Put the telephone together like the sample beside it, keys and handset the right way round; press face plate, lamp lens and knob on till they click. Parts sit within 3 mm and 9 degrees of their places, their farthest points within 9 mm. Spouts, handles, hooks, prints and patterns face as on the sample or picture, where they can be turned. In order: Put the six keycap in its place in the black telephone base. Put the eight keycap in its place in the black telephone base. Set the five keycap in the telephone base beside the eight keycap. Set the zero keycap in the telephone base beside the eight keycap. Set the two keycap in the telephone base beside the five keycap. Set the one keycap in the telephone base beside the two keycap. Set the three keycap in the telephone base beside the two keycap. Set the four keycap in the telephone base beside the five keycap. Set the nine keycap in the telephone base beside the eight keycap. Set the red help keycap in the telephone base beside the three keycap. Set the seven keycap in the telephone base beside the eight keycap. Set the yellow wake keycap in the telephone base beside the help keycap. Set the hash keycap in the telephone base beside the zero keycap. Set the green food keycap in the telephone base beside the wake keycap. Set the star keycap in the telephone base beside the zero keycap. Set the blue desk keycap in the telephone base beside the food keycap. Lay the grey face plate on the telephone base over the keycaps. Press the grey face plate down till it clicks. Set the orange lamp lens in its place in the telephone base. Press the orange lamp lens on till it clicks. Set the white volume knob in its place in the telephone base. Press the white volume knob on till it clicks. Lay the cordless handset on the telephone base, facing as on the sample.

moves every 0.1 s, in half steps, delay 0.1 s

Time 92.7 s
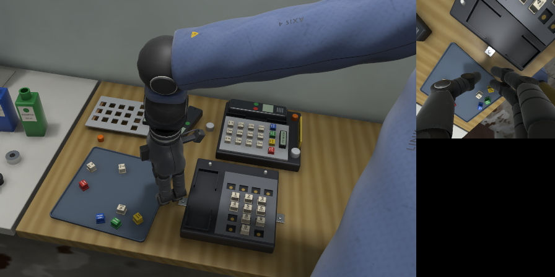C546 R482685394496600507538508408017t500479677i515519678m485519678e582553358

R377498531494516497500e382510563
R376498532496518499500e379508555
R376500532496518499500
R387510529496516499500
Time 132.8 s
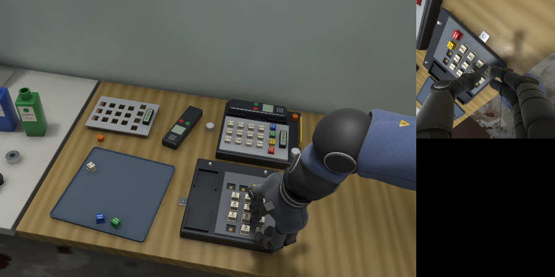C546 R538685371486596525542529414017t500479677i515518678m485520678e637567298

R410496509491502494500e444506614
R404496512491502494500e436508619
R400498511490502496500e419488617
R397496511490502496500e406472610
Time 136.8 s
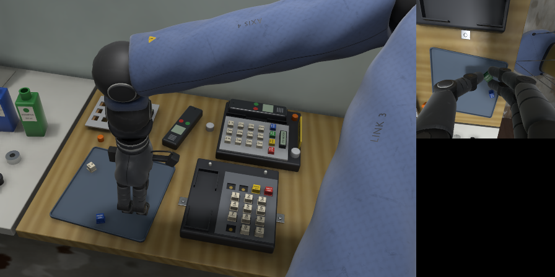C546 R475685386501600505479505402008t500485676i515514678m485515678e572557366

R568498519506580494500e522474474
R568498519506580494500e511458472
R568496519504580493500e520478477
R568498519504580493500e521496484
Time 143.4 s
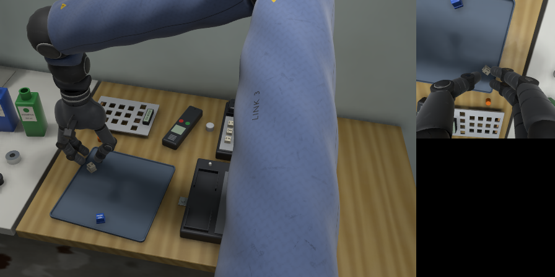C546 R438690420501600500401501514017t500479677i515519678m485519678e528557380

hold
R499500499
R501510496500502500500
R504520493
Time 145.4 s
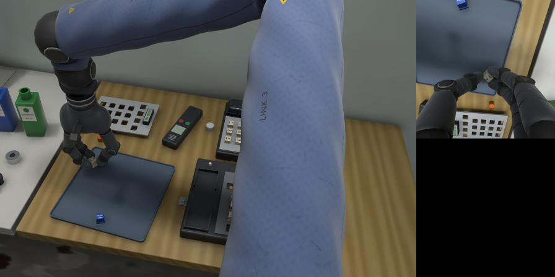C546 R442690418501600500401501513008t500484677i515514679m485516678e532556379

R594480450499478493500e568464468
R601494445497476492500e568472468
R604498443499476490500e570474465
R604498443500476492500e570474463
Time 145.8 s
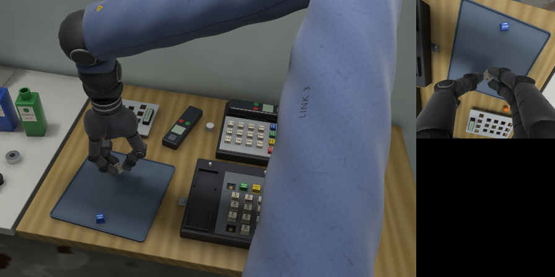C546 R461685408505600501400505498008t500484677i515514679m485516678e547547372

R601496443500476492500e569476461
R603498441500474492500e569478458
R601498443501476490500e569480456
R604498443501476490500e569484453
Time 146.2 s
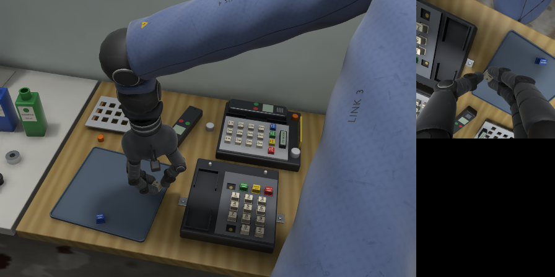C546 R485685395510599503403511479008t500484677i515514679m485516678e563541362

R604496443501476490500e575484447
R601498443500476492500e575488444
R596498445501478493500e573492443
R586498450501480493500e569496447
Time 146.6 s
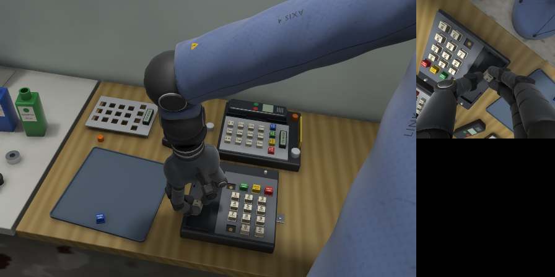C546 R508685383515599507409517462008t500484677i515514679m485516678e579537350

R561502464501484493500e549504464
R537510477501490496500e532512481
R515512490e520522497
R503510497e517528506
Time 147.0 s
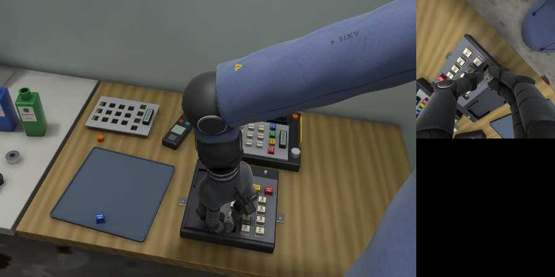C546 R523686375517598511415520452008t500484677i515513679m485516678e590538342

Re513524507
hold
R497498497
hold
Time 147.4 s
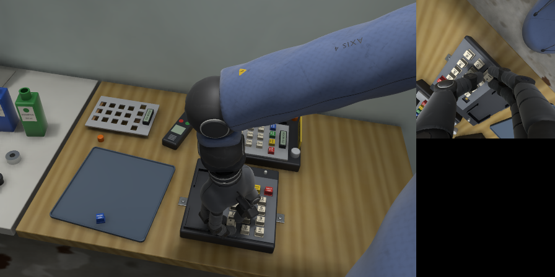C546 R523688375518598511415520451008t500484677i515513679m485516678e592541343

hold
R500502500499500501500
R500506500496500504500
R500506500
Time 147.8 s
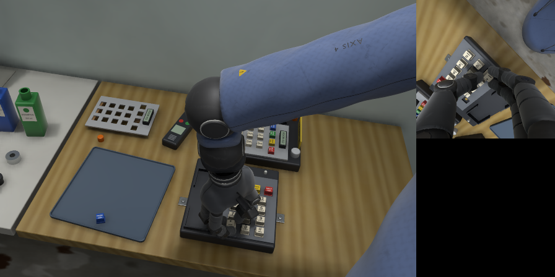C546 R523689375517598510415520451008t500484677i515513679m485516678e593541343

R499504499
R494502497t500503499m500496498
R493500496t500502499i500497499m500497499
R494500497t500501500i500499500m500499500
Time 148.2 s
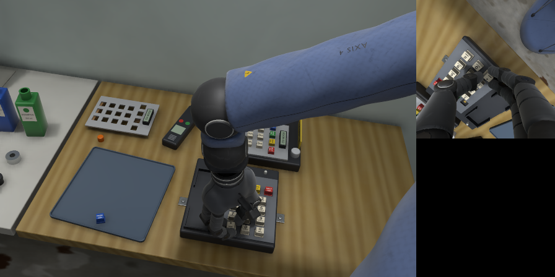C546 R524690375516598509415518451008t500484677i515513679m485516678e594543343

Rt500499500i500501500m500501500
Rt500498500i500503500m500503500
Rt500497499i500505500m500505500
Rt500497499i500506500m500506500
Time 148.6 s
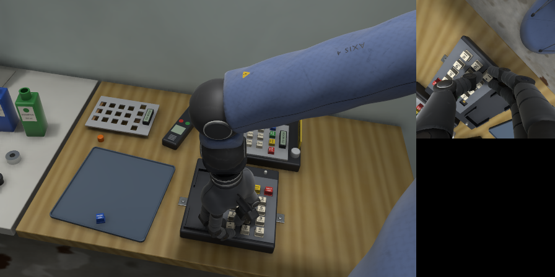C546 R523690375516598509415518451010t500482677i515513678m485516678e594543343

Rt500497500
Ri500505501m500505501
Rt500499500m500504501
Ri500504501m500504501
R496498499m500504502
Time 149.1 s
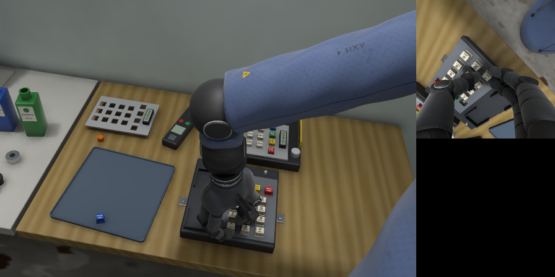C546 R523690375516598509415518451017t500479677i515518678m485520678e594543343

R496496499m500504502
R497490497i500503501
R497482497i500501500
R496476499m500499500
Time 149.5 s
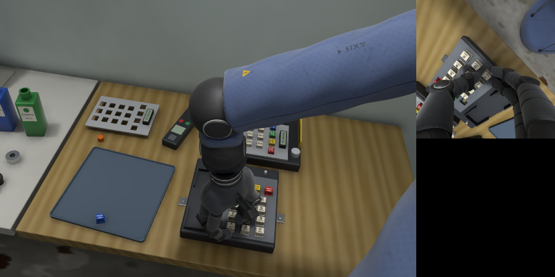C546 R523689374516598509415518451021t500479676i515521679m485523679e594543343

R490478499499504499500i500499499m500496499
R480486500499508501500i500498499
R453490505499516501500t500501500
R428490508499526504500i500499500e449494537
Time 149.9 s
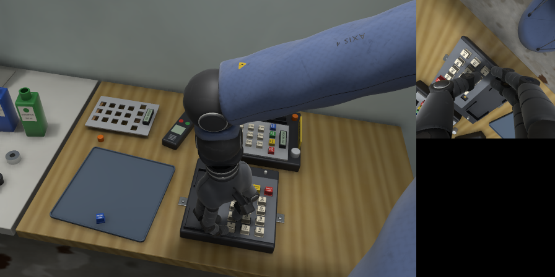C546 R518685375515599507411517457018t500479676i515520678m485520679e590540344

R403492511497534506500e435498549
R388494511497540509500e431508553
R386498511497542509500e433516554
R383498511500544508500e434520553
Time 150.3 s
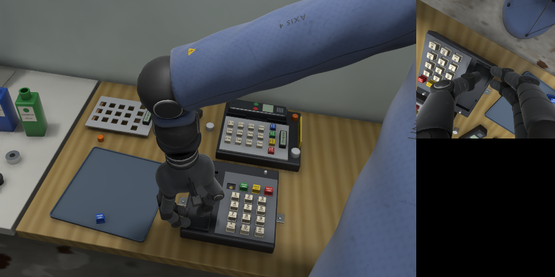C546 R498684377512599502403512479017t500480676i515519678m485520679e578539353

R381500509501544510500e437524550
R383498511501542510500e441526546
R383498511501542510500e441528543
R387504509501542510500e440532541
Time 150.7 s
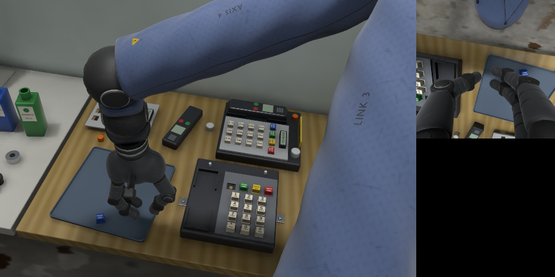C546 R473684380507600499401507512017t500480676i515519678m485520679e562543364

R398514509503538508500e444536540
R415524506503530508500e452542537
R445526502503518506500
R473518502501510504500
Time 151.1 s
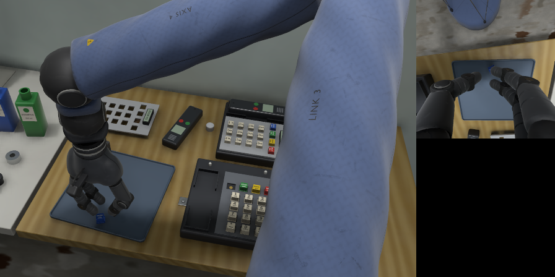C546 R452688381501600499407501537017t500480676i515519678m485520679e548550373

R490508499
hold
hold
R497498500
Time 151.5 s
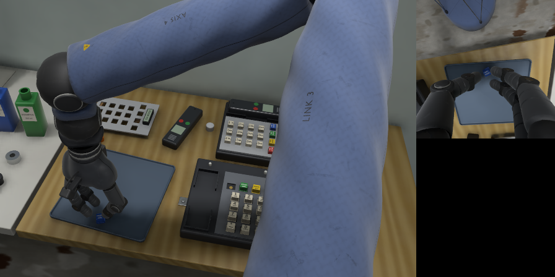C546 R451690381500600500408500540017t500480676i515519678m485520679e546553375

hold
hold
R501508499500502500500
R503520497
R501526499
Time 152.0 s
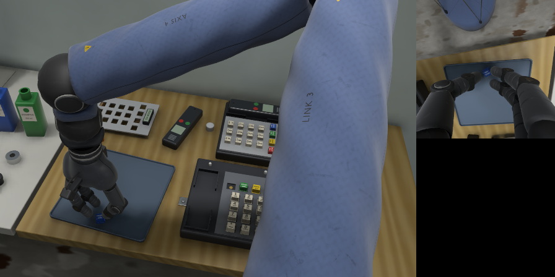C546 R451692382500600500408500540017t500480676i515519678m485520679e546554375

R499526499
R499522499
R499514499t500504500i500496500m500495499
Ri500495500m500494499
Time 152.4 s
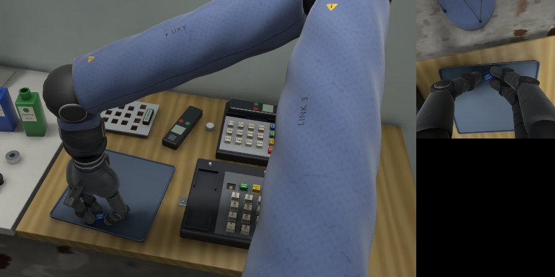C546 R451697382500600499408500540017t500480676i515519678m485520679e546558377

Rt500505500i500495500m500494500
Rt500505500i500495500m500495500
Rt500499500i500499500m500499500
Rt500502499i500498499m500498499
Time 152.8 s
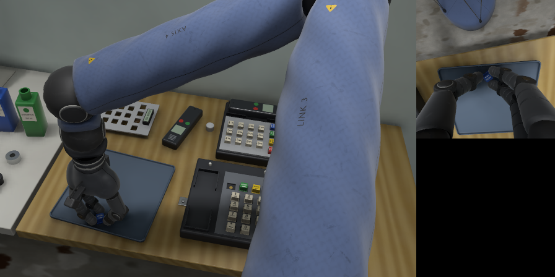C546 R451698382500600500408500540008t500484677i515515679m485515679e546559377

hold
R499492499t500505499i500497499m500498499e499492496
R500480500
R509460503500502497500t500504499
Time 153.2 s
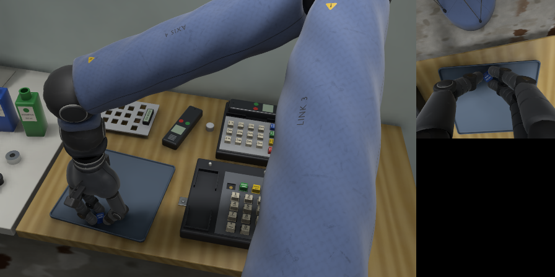C546 R451697382500600500408500540008t500484677i515515678m485514678e545558377

R524446507500506497500m500497499
R551448514499510496500
R577460522496514493500e556474468
R595478529494518492500e559480468
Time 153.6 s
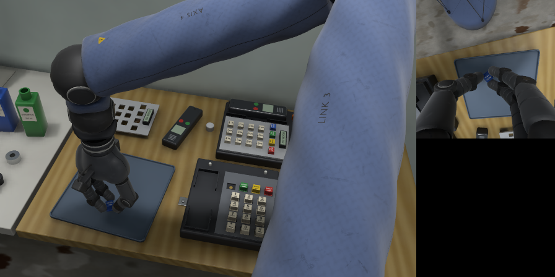C546 R460687384502600499411502545008t500484677i515515678m485515678e551551372

R602492533493520490500e559492471
R606498532494520489500e559500474
R606498532494518489500e556500474
R605496533494518489500e549500476
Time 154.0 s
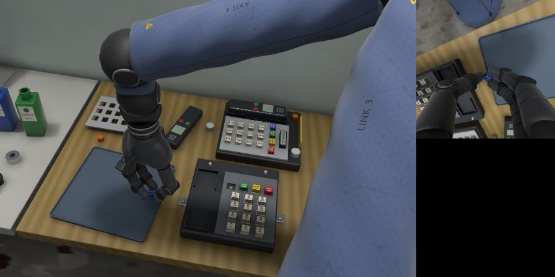C546 R483685391508599494419510557008t500484677i515515678m485515678e565548365

R606498535494520489500e549502476
R608498533493520490500e545504477
R606498532493518490500e541504478
R596498530494518492500e532504481
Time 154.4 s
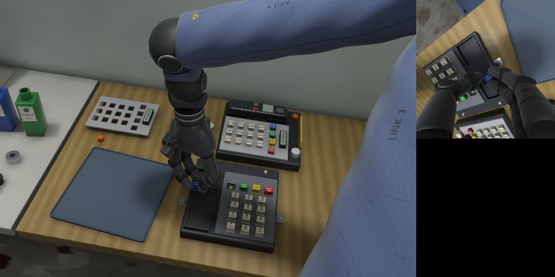C546 R510685399513598486430519569008t500484677i515515678m485515678e579549358

R584500526496516493500e524506487
R558504518496510493500
R534510511497506494500
R513512504
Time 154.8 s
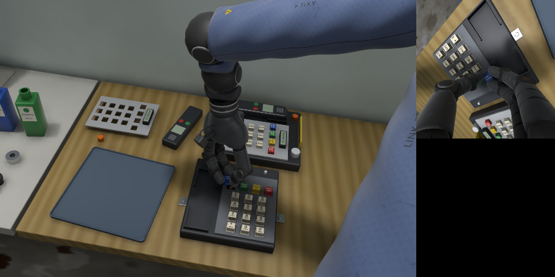C546 R524686403515597481437524574008t500484677i515515678m485515678e582549356

R501508499
R497502497501500499500
hold
hold
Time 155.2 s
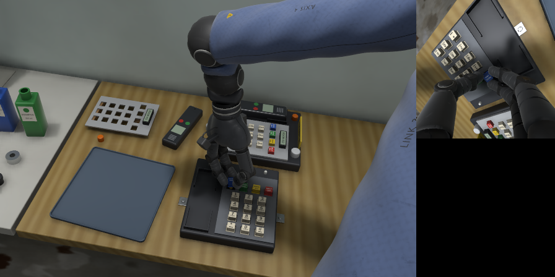C546 R525688404515597481438524574008t500484677i515515678m485515678e583551356

hold
R499500499504504501500
R500500497509508506500
R500502494510508507500
R499502496509508506500
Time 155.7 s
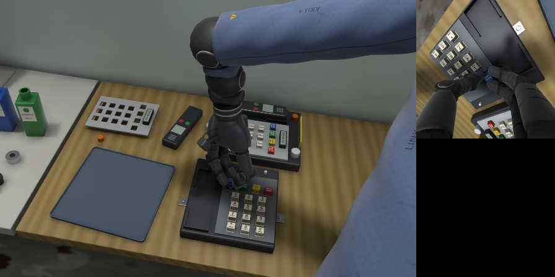C546 R525688403513598483439521577008t500484677i515515678m485515678e586551355

R497504497506506503500
R497504500
R496502501
R496500501t500502499i500498499m500498499
